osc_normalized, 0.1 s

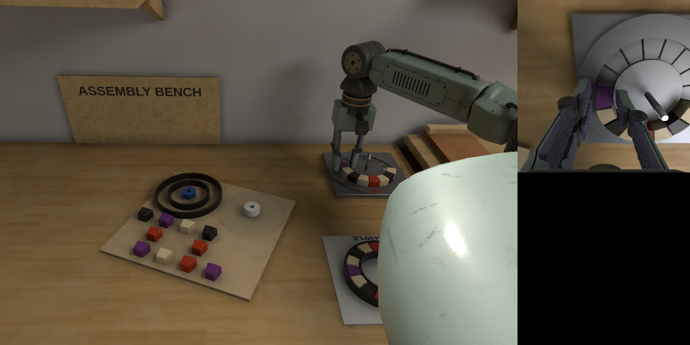R 819 6 43, 0 0 -100, -1 -100 0, 29. Base. Camera 44 261 543, 82 -5 -57, -4 -100 3

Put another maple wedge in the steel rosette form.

[-0.041, 0.066, 0.052, 0.001, -0.001, 0.069, 0.51, 0.000, 0.000, 0.000]
